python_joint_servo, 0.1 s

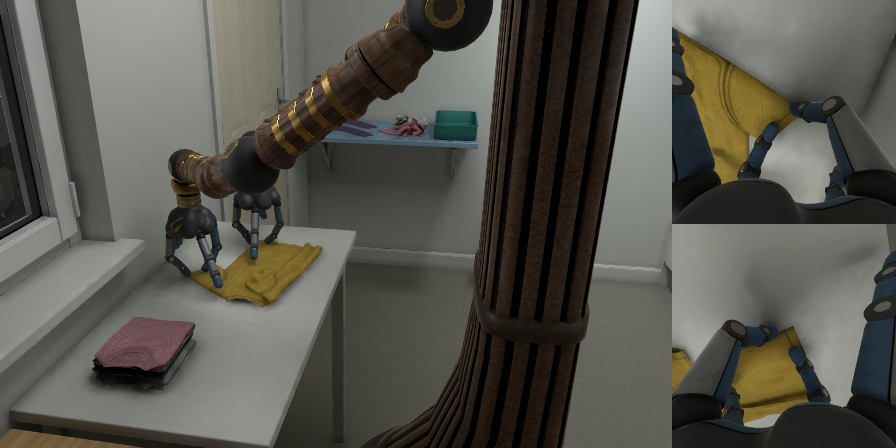R joints 60 70 -121 95 64 -63 -143, 595 -342 822, 0 0 -100, -98 -20 0, 29, tips 0 -24 179, 143 0 160, 0 24 178, -140 0 163. L joints -5 49 -67 52 45 -80 -83, 702 -126 823, 0 0 -100, 71 71 0, 29, tips 0 25 179, 146 0 157, 0 -24 178, -143 0 160. Torso joints 509. Base. Camera 85 1178 1521, 17 -91 -38, -98 -18 -1
right.servo_j([1.040, 1.219, -2.118, 1.662, 1.109, -1.097, -2.503])
right.gripper.move(0.029)
right.move_thumb(0.000, -0.024, 0.179)
right.move_index(0.143, 0.000, 0.160)
right.move_middle(0.000, 0.024, 0.178)
right.move_ring(-0.140, 0.000, 0.163)
left.servo_j([-0.084, 0.861, -1.166, 0.903, 0.781, -1.399, -1.453])
left.gripper.move(0.029)
left.move_thumb(0.000, 0.025, 0.179)
left.move_index(0.146, 0.000, 0.157)
left.move_middle(0.000, -0.024, 0.178)
left.move_ring(-0.143, 0.000, 0.160)
torso.move(0.509)
base.move(0.000, 0.000, 0.000)

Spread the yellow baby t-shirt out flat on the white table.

right.servo_j([1.039, 1.216, -2.119, 1.658, 1.107, -1.095, -2.504])
right.move_index(0.147, 0.000, 0.156)
right.move_middle(0.000, 0.024, 0.179)
right.move_ring(-0.146, 0.000, 0.157)
left.servo_j([-0.087, 0.860, -1.165, 0.893, 0.781, -1.392, -1.457])
left.move_middle(0.000, -0.025, 0.179)
left.move_ring(-0.146, 0.000, 0.157)
